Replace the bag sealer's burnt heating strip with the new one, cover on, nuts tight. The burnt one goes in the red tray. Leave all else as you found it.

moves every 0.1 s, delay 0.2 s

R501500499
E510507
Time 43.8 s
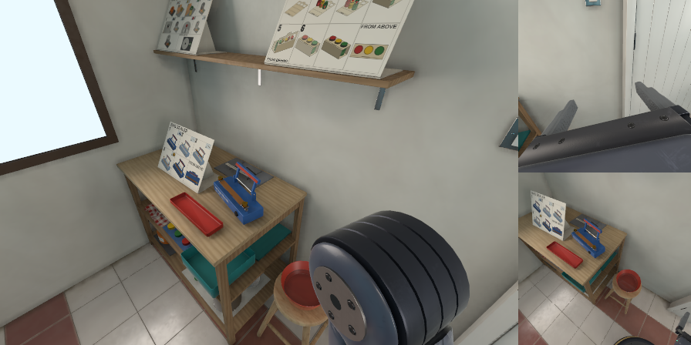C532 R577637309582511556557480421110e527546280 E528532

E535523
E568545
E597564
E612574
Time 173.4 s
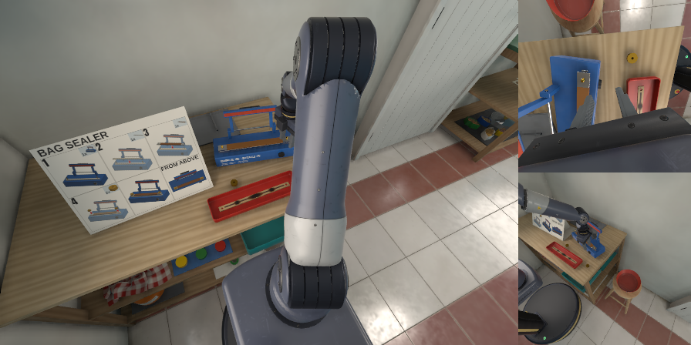C554 R528654393499600500561500421042e526541328 E478554

R522528485500480500500
R517525488500485499500
R512519491500489499500
R508514494500492500500
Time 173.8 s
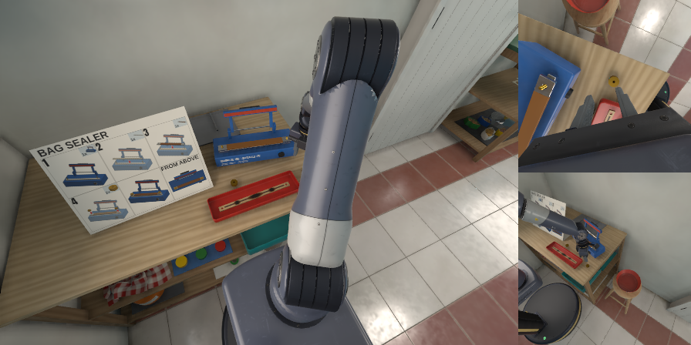C554 R542666383499600500589501453042e534543330 E478554

R504507496
hold
hold
hold
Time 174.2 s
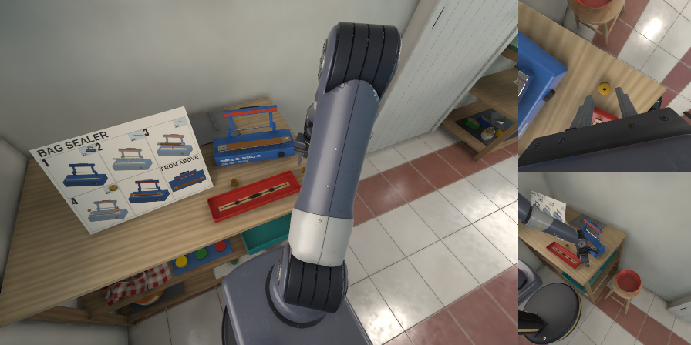C554 R545671381499600500593500462042e535544331 E478554

hold
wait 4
R500507500
R500514500
R500518500
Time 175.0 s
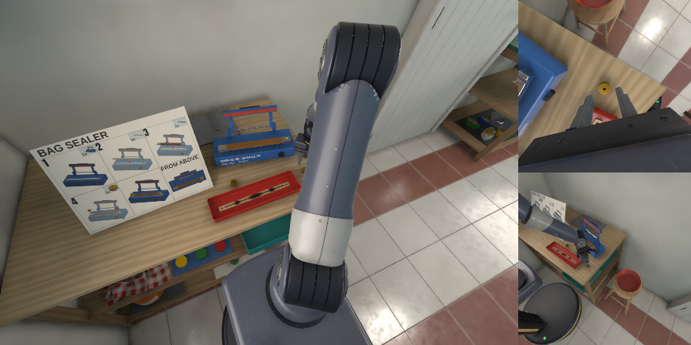C554 R545671381500600500593500462042e535544331 E478554

R500519500
R500516499
R500511499
R500505499
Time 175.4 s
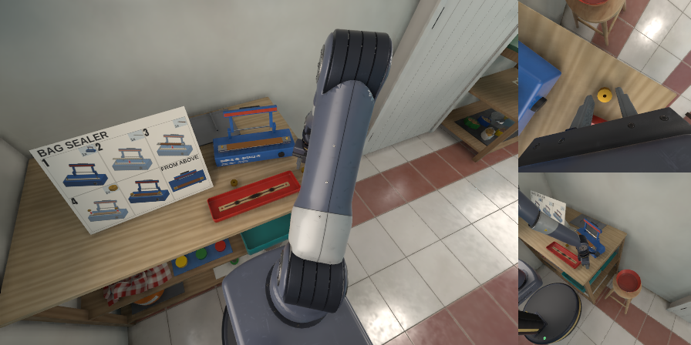C554 R545679381500600500593500462042e536549336 E478554

hold
hold
R500500500500500500460
R500500500500500500460
R500499499500500500460
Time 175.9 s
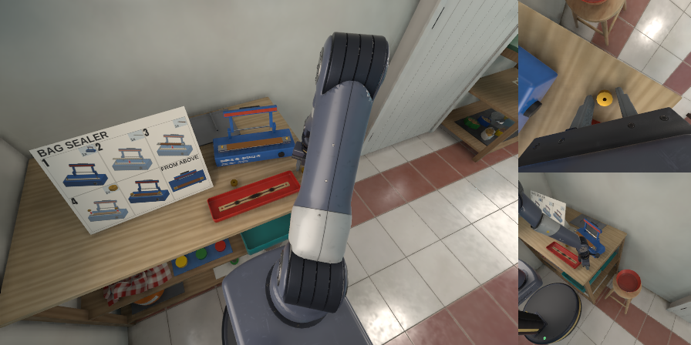C554 R545682381500600500593500462042e536550338 E478554

R500499499
hold
hold
hold
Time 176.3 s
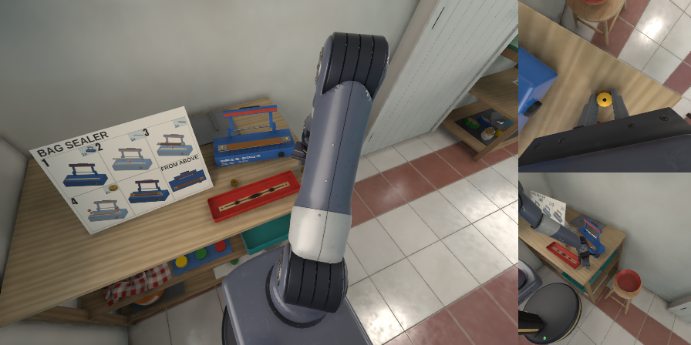C554 R545682381500600500593500462026e536550338 E478554

R500496499
R500492499
R500488500
R500485500
R500486499
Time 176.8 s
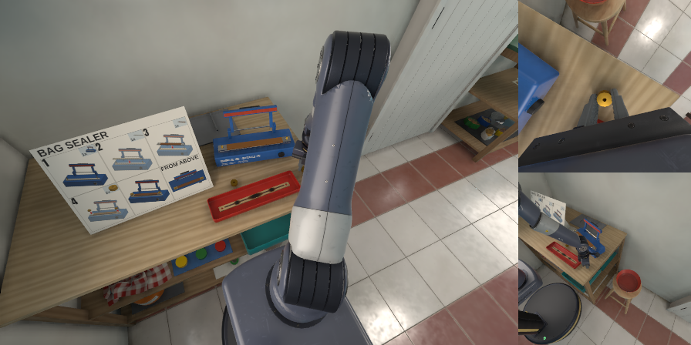C554 R545679381500600500593500462025e536549336 E478554

R500489499
R501493499
hold
hold
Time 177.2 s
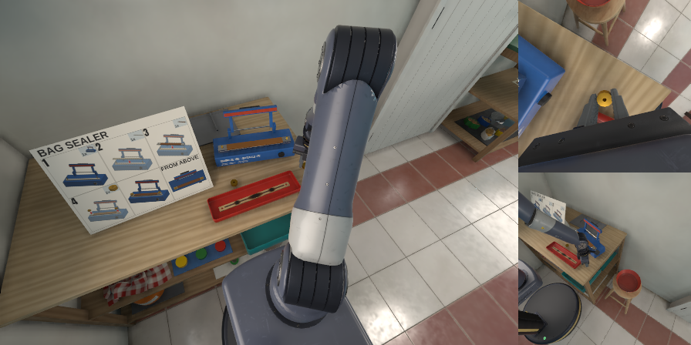C554 R545674381500600500593500462025e536546333 E478554

hold
R498491502
R496481505
R492472511500498500500
R488468516500496500500
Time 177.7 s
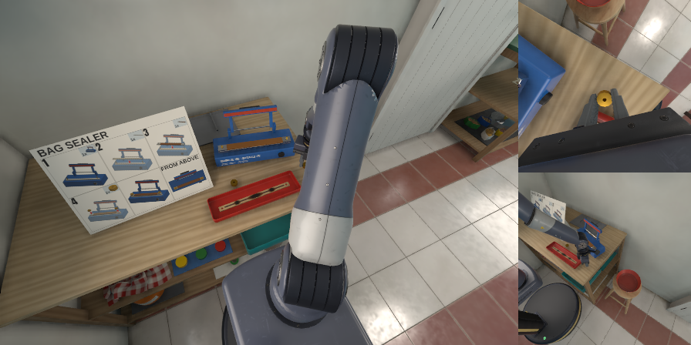C554 R545673381500600500593500462025e535545332 E478554

R484463522500495500500
R481463527500495500500
R477475533500494500500
R475492535500493500500
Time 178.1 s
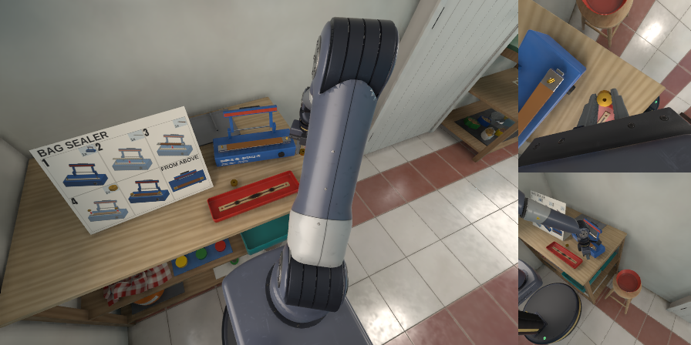C554 R540659389500600500594500467025e532542328 E478554

R478502532500494500500
R484507523500495500500
R491510512
R497510503
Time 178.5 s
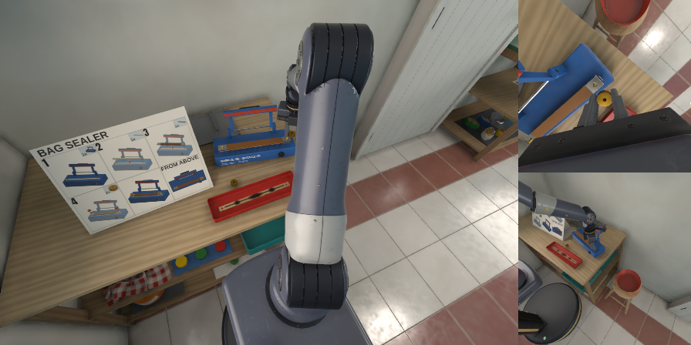C554 R530653403500600499597500476025e527546334 E478554

R501506499
hold
hold
hold
